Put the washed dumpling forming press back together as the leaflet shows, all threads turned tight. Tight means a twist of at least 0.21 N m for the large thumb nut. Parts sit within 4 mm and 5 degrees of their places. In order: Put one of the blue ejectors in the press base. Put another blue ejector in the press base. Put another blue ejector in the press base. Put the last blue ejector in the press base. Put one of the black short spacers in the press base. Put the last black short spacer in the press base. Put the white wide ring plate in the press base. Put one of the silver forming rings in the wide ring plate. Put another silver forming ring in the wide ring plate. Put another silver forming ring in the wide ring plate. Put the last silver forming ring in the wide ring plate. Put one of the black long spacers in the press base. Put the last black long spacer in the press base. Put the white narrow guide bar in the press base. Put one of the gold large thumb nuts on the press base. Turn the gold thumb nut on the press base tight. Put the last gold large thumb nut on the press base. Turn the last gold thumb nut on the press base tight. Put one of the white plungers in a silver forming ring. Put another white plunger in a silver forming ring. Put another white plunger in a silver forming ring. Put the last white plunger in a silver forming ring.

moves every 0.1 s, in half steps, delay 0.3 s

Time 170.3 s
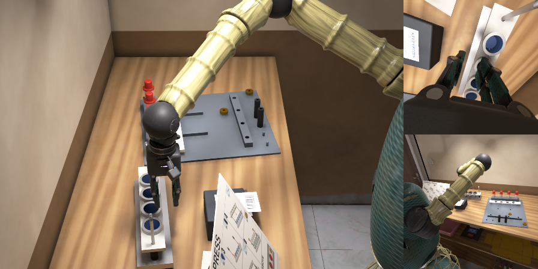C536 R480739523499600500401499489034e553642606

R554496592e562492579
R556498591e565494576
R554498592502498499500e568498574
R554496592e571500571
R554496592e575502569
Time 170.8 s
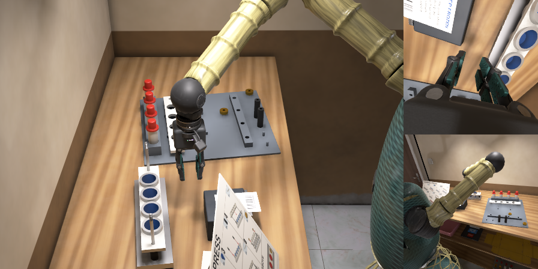C536 R494738546499600500401499489034e570639629

R554496592e578504566
R554498592e581508564
R556498591e585510563
R555496589e585514559
R554496592e587518555
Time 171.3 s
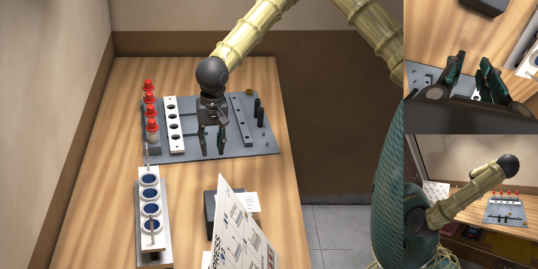C536 R510738571499600500401499488034e592640648

R554498592e590522552
R554496592e595524549
R554496592e594526544
R554496592e596530540
R553498590502498499500e592534536
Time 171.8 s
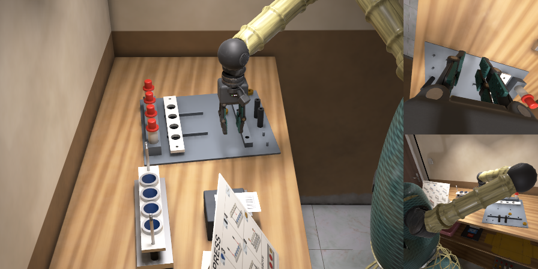C536 R525737595499600500401499488034e618646663

R553496593e595538533
R554496592e595542529
R553496590e594544524
R546504578e579544518
R535518559
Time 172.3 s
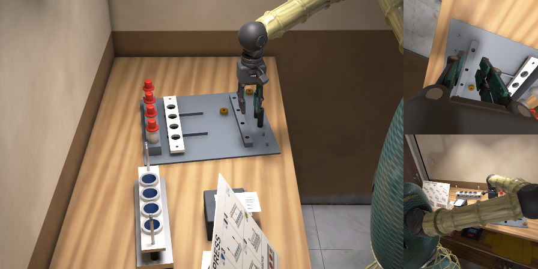C536 R542736623499600499401499487034e645656674

R521526537
R508524517
R502516503
R502508499
R500504500
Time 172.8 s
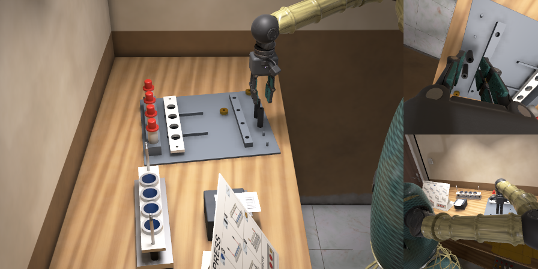C536 R548741634499600500401499487034e659665677

hold
R499500498
hold
hold
hold
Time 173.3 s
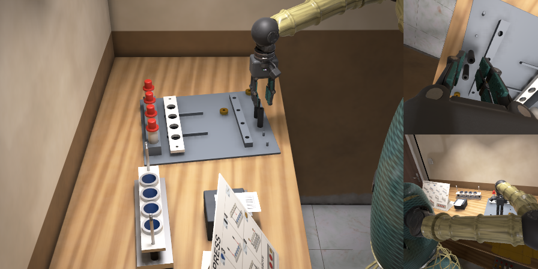C536 R548742634500600500401500487034e659665677

hold
R500500497
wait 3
R500524497500500500497
R499550496
R499552496
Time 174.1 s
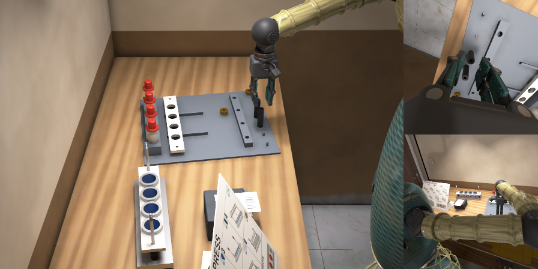C536 R548742634500600500401500487034e659665677

R499540498500500500500e490514503
R502526499
R502514499
hold
R499500498
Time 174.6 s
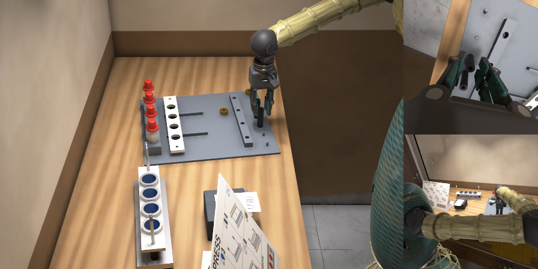C536 R548753634500600500401500487031e656667678

R499498498500500500469
hold
hold
hold
hold
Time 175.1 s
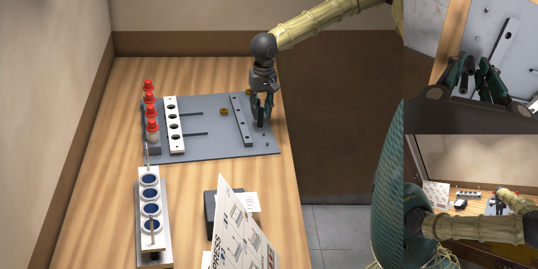C536 R548754634500600500401500487023e656668678

hold
R500472500
R499440498
R493414490e502474493
R480406480e486466491
R455418464
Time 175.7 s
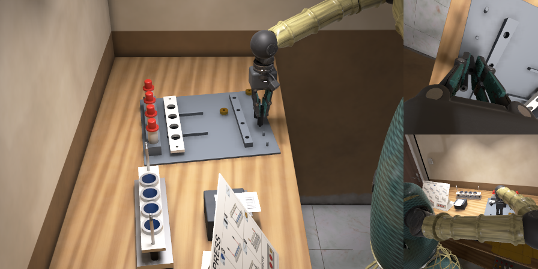C536 R548746634500600500401500487015e657666677

R435438447
R422458436
R418468432e399448466
R418472432e401458465
R417472433e404462460
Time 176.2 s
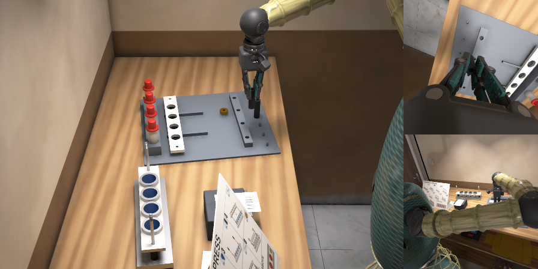C536 R535729623500600500401501487015e642651672

R416474433e407466457
R416472433498502501500e408466452
R416472433e411470449
R416474433e413476448
R417472433e416480446
